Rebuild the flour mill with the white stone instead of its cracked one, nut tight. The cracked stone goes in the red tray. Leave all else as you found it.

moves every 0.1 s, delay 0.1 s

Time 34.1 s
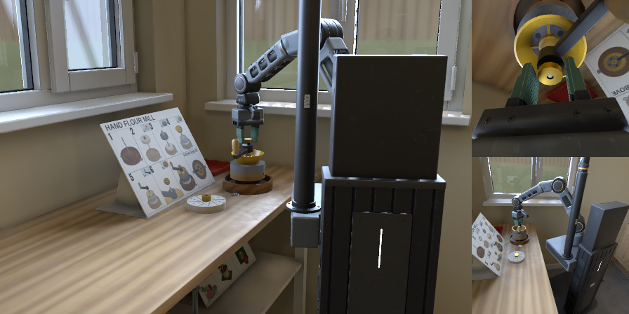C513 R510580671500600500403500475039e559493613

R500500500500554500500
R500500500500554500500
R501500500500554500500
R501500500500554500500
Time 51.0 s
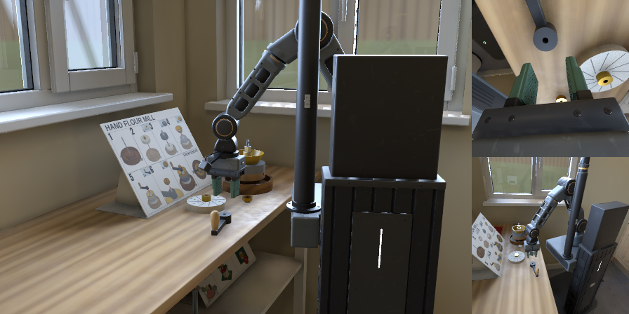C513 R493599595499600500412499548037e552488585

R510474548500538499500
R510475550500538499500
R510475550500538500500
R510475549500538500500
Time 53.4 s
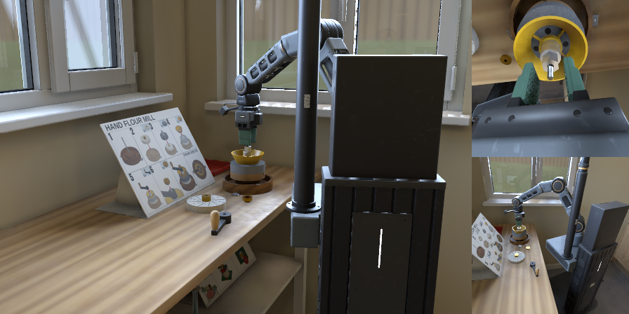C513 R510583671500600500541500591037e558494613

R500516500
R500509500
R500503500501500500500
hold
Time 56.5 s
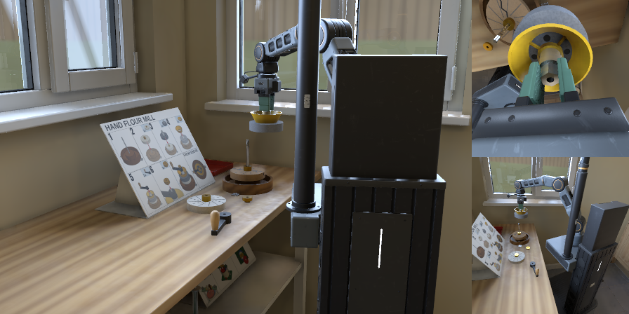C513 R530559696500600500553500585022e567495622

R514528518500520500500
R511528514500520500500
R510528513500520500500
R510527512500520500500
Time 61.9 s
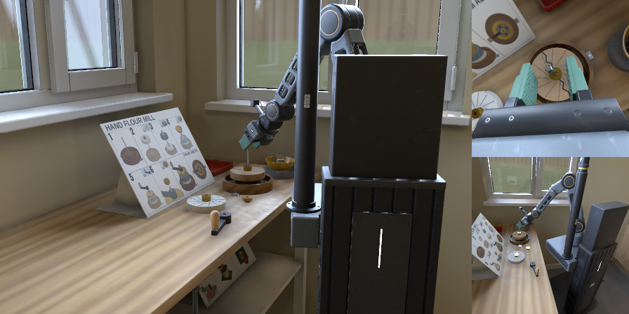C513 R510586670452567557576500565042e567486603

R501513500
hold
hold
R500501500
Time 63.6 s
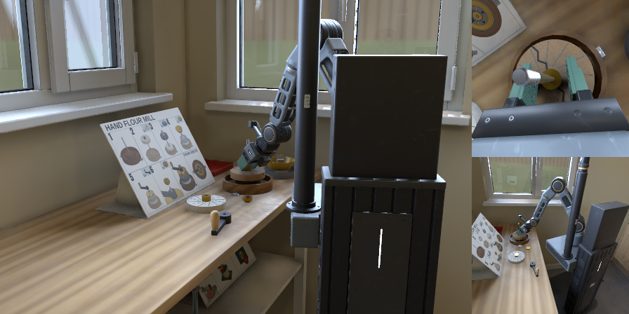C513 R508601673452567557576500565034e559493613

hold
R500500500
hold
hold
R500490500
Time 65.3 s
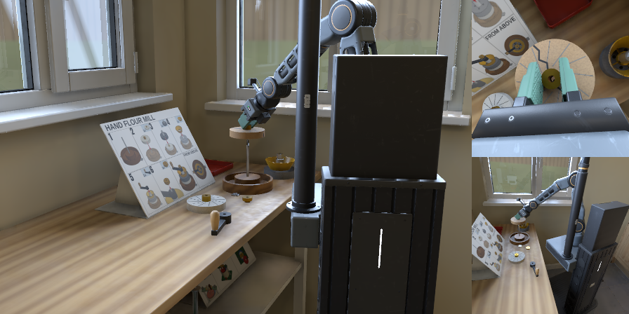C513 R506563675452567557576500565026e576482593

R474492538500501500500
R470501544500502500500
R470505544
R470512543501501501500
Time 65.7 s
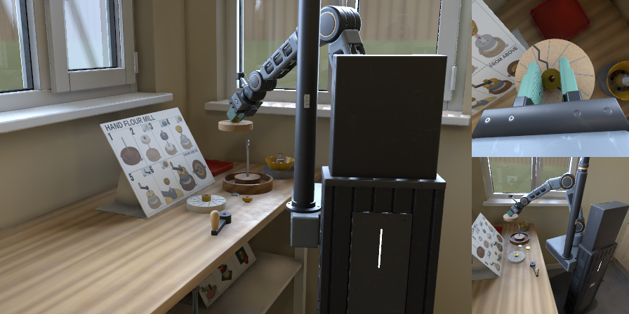C513 R495562693454568557578500563026e565488606

R471518542
R472523541
R473525539500501500500
R474526539
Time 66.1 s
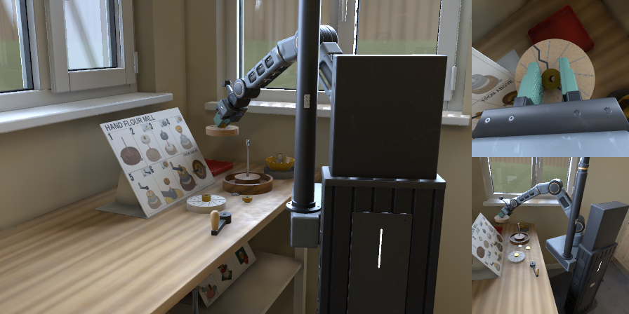C513 R483572710454567558578500562026e553501621

R474526539
R474527539501501501500
R474528537
R479533530
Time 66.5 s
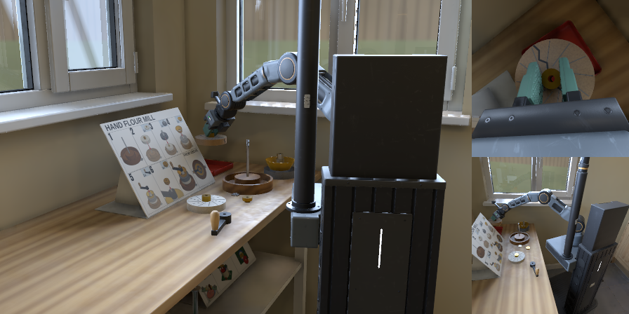C513 R472584727455567558579500562026e544522634

R485537522
R492533512
R497524504
R500511500
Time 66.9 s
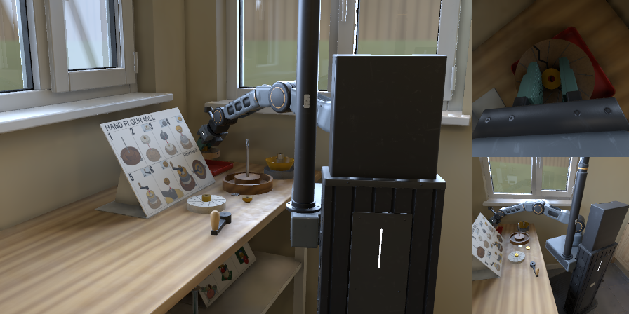C513 R468598733454567558579500561026e540540640

hold
hold
hold
hold
hold
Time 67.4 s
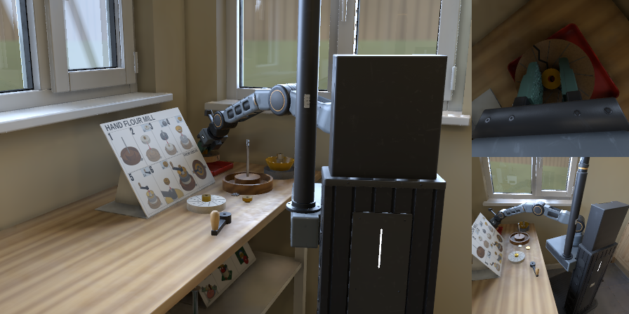C513 R468599733454567558579500561026e540540640

R500506499
R501514499
R501519499
R501516499
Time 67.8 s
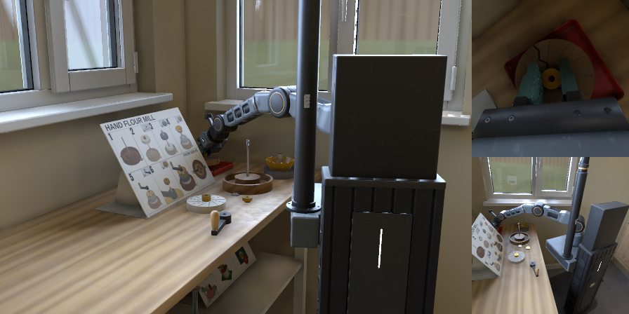C513 R468605733454567558579500562026e539543640

R500511499
R500507499
R501505500
R501504500
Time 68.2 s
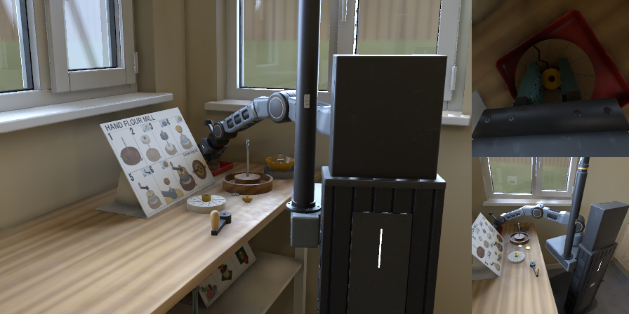C513 R468609733454567559579500562026e539546641

R501503500
hold
hold
R501498499
hold
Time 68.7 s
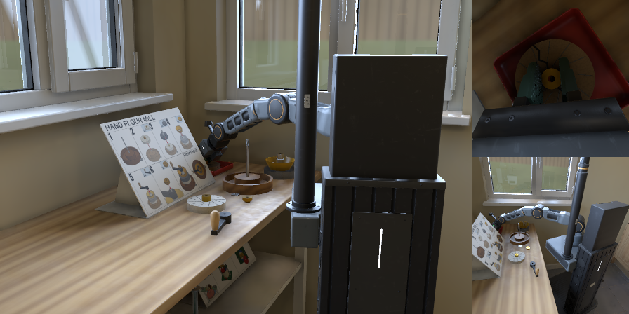C513 R468610733454567559579500562026e539547641

R500498500
hold
R500500500500500500516
R500500500
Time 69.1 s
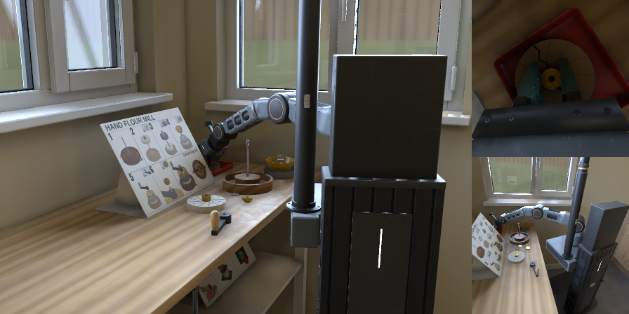C513 R468610733455567559579500561026e539547641

hold
hold
hold
hold
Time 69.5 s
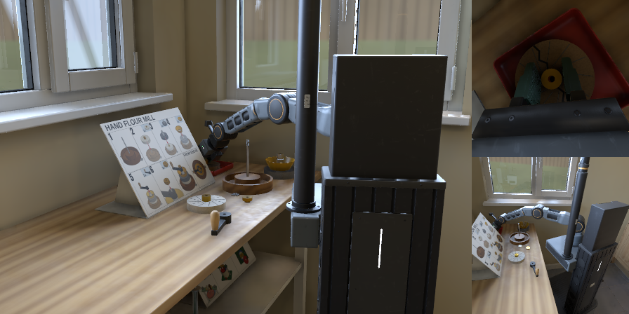C513 R468610733454567559579500561041e539547641

R500500500
R501493499
R502483496
R504469490
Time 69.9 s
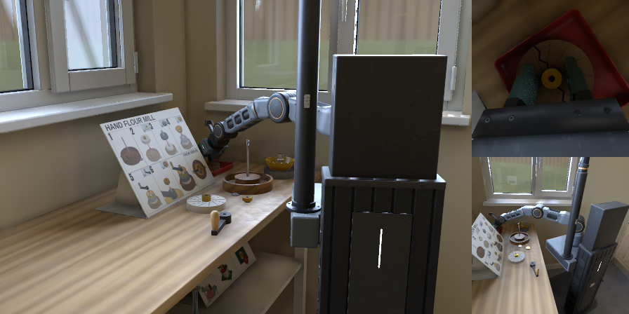C513 R468607733454567559579500561042e539544640

R505459482500499500500
R505454473500498500500
R505458465500497500500
R505461459500496500500
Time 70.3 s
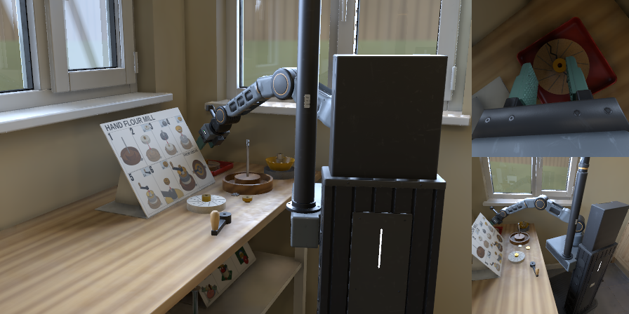C513 R470590722453566558577500563042e543522633

R505464456499496500500
R505470453499496500500
R505478449500495499500
R506489446500494499500
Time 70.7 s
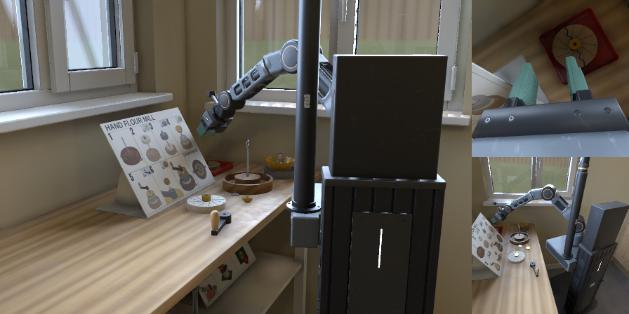C513 R472577703449567555573500568042e548504620

R506498444500493500500
R506508444499493500500
R506514444499493500500
R505518445499493500500
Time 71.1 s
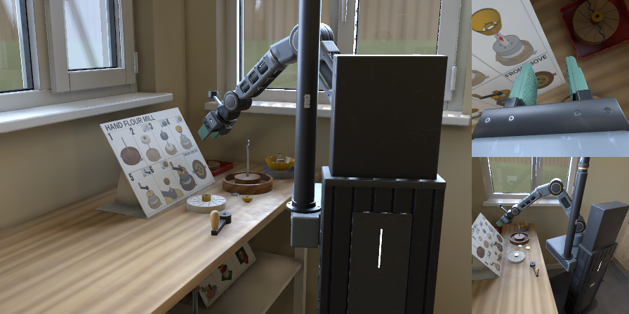C513 R475578680444567550566500575042e553494610

R505519444500492500500
R505518445500492499500
R506518445500491499500
R506518445500491500500
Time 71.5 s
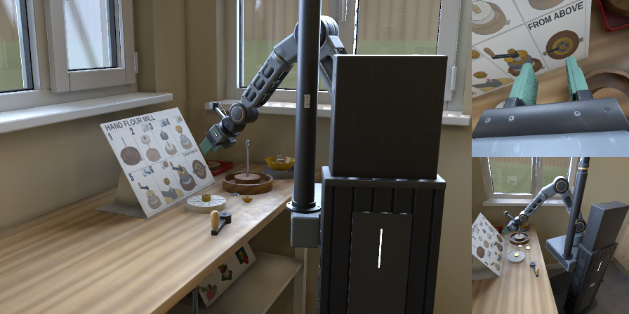C513 R477586657439567543557499582042e554490602

R506518444499490500500
R505517445499490500500
R505518445500489500500
R505518446500488500500
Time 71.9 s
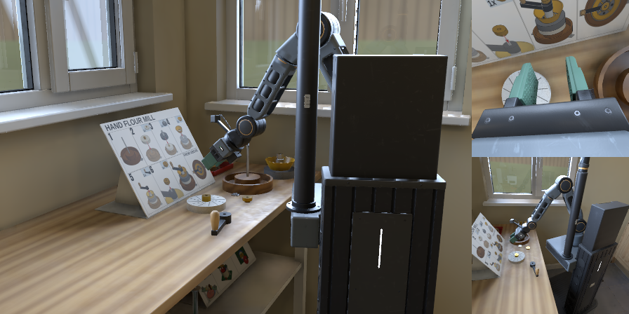C513 R479593634434567534545499589042e554489596

R506517449499488500500
R505517461499491500500
R503519477500495500500
R500515490
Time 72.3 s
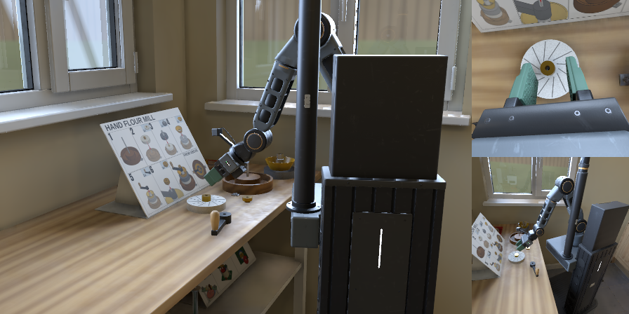C513 R481601617430567525534500594042e550490593

R500507497500499500500
hold
hold
R494504502
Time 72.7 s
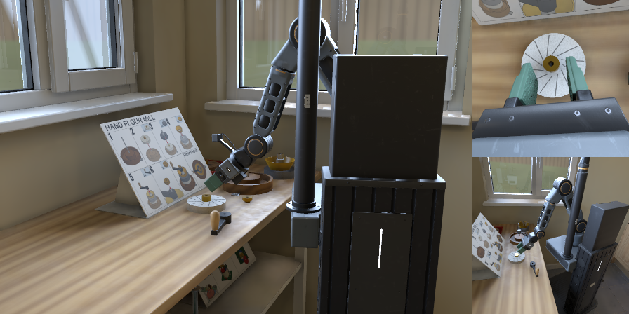C513 R481602617430567525533500594042e548491593

R488509503
R485514504
R487515504
R492514503
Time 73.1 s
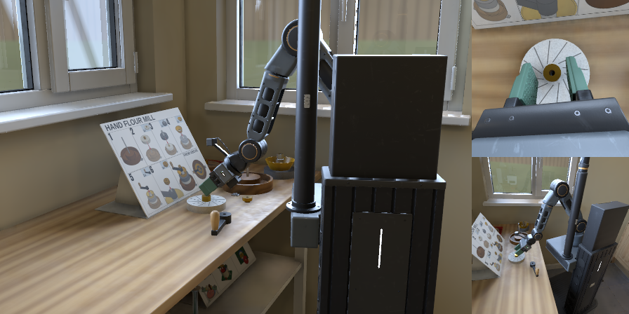C513 R475607618430567525533500594042e542496595

R497513501
R500508500
hold
hold
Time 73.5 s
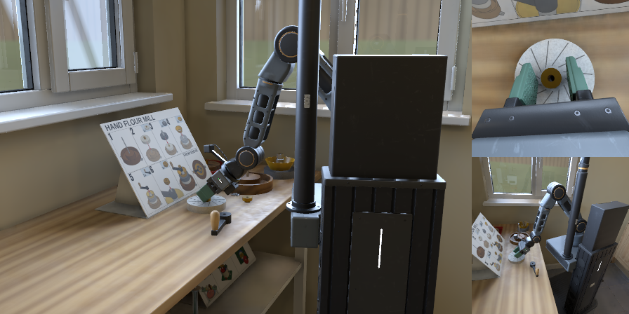C513 R475611618430567525533500594042e539499596

R500500500499500500472
hold
hold
hold
hold
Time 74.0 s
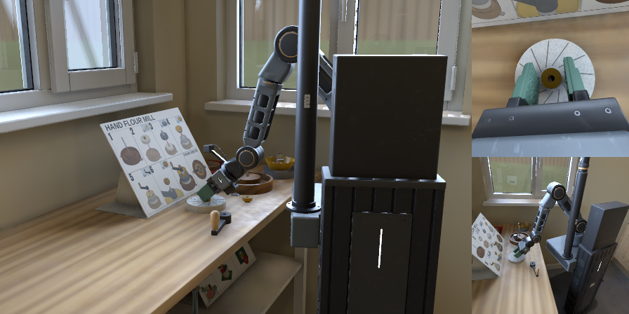C513 R474611618430567524533500594028e539499596

hold
hold
hold
R500489500
R501478501
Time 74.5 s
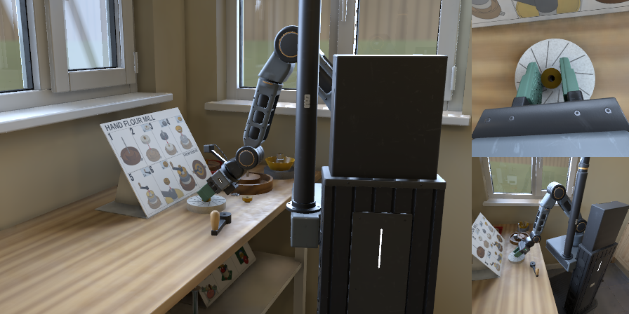C513 R475611618430567524533500594028e539499596

R502465504
R505458507501502501500
R509454516501505501500
R514456524500507501500
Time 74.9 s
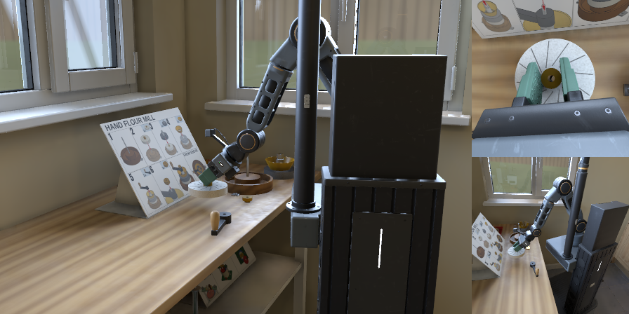C513 R477595622431567527536500593028e553489592

R518458530500508501500
R519459532500509500500
R519459533501509501500
R519459534501510501500
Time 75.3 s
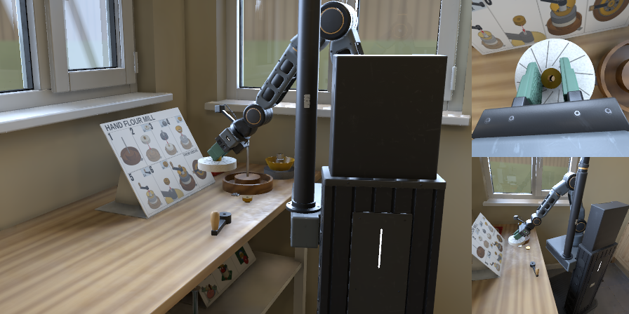C513 R485578634435567535547500588028e568483590

R520461535500510501500
R521463536500510501500
R524469539501511501500
R526476543501512501500
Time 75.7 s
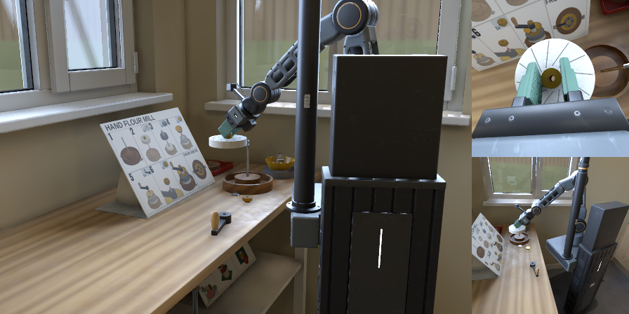C513 R494565649441567544559500580028e578481586

R528485546500513501500
R528492546500513500500
R525499541500511500500
R520504533501509501500
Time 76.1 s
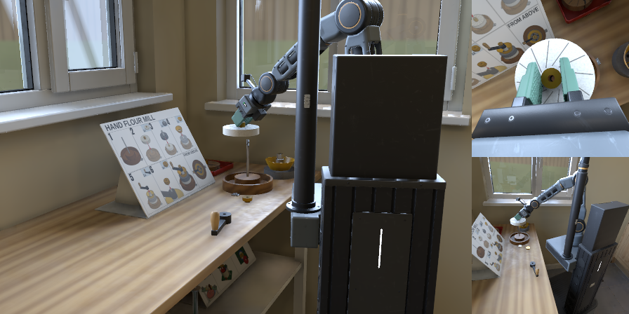C513 R503561665448568553571500570028e579481587

R513509521501506501500
R507511511
R503508503
hold
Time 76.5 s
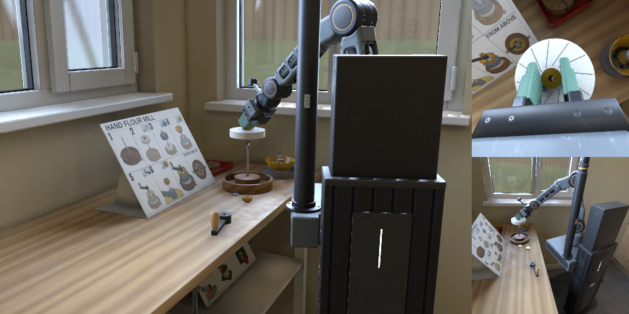C513 R508566672452567556576500565028e576482592

R501498500
hold
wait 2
R501500500
R501503500
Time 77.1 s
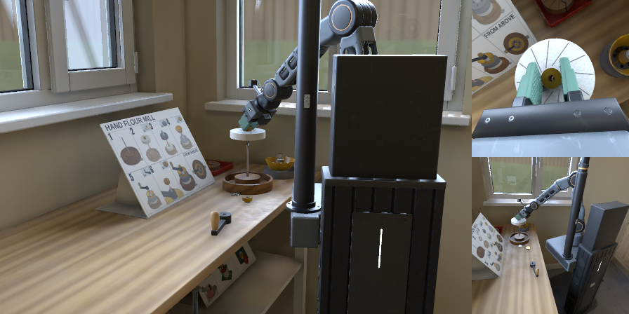C513 R508566673452567557576500565028e576482593

R501504500
R501504499
R501504499
R500504499
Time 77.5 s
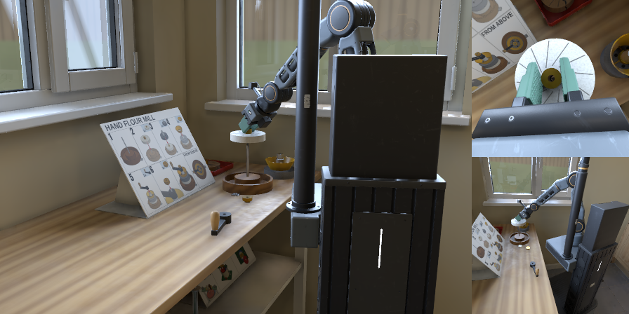C513 R508569673452567557576500565028e575482594

R500504499
R501504499
R501504499
R501504500
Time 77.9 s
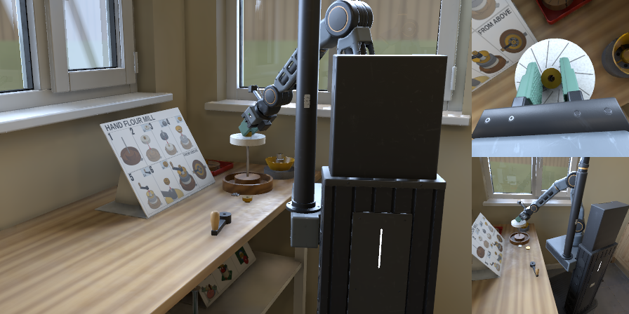C513 R508572673452567556576500565028e574483595

R500504500
R500504499
R501504499
R501504499
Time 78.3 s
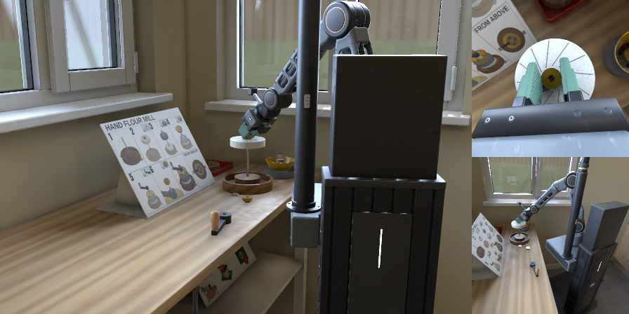C513 R508573673451566557576500565028e573483596

R501498500500500500500
hold
hold
R500498499
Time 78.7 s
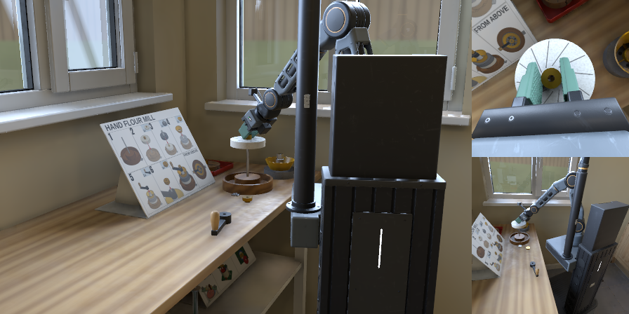C513 R508573673452567557576500565028e573483596

hold
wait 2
R500498500
R499499501
R499499499500500500500
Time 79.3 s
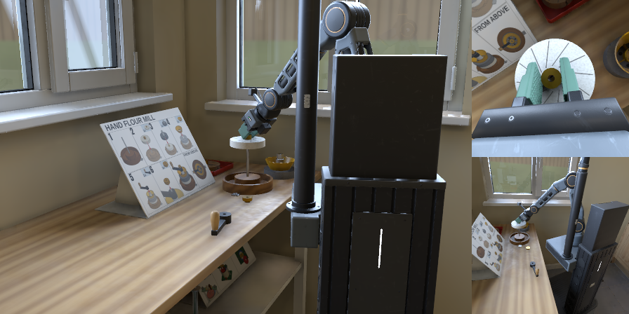C513 R508574673452567557576500565028e573483597

R500499497
R502498497
R503498499
R502498501499501500500
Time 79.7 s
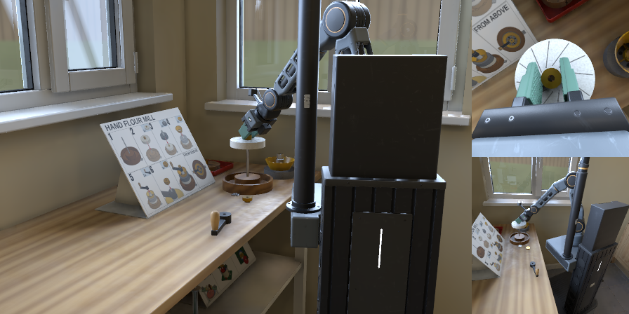C513 R508574672451566557576500565028e573483596

R501498502
R500498502
R499498500
R499498499501499500500
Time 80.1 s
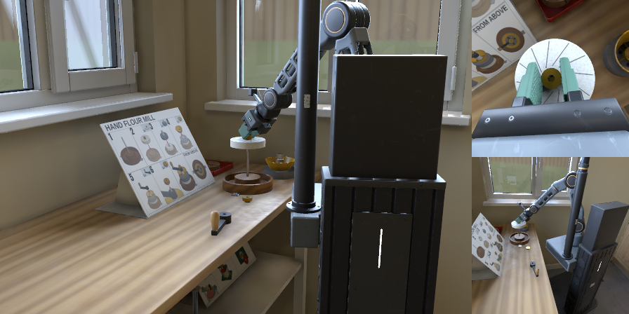C513 R508574673452567556576500564028e573483597

R500498498
R501498498
R502499499
R502498500
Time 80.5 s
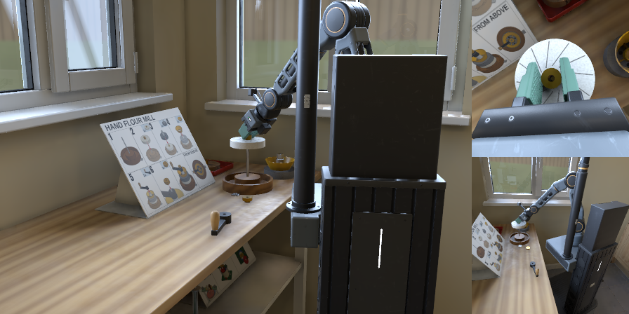C513 R508574672452567556576500565028e573483596

R501498501500501500500
hold
R500499500
R500499499
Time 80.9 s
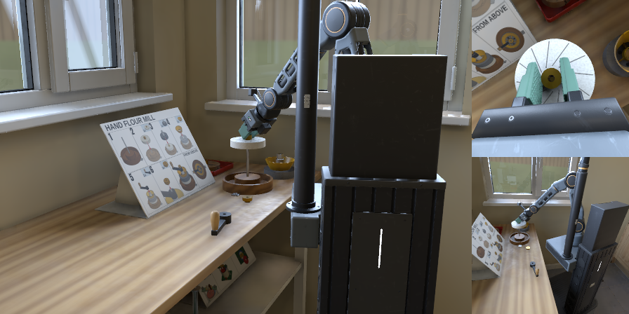C513 R508574673452567557576500564028e573483597

hold
hold
hold
R501507499
R501517499
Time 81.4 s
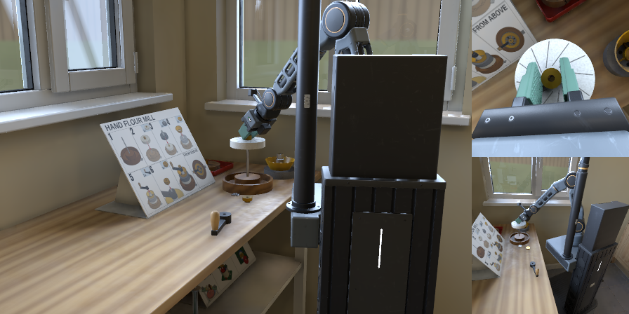C513 R508574673452567557576500564028e572483597

R501524500
R500525500
R501526500
R501527500
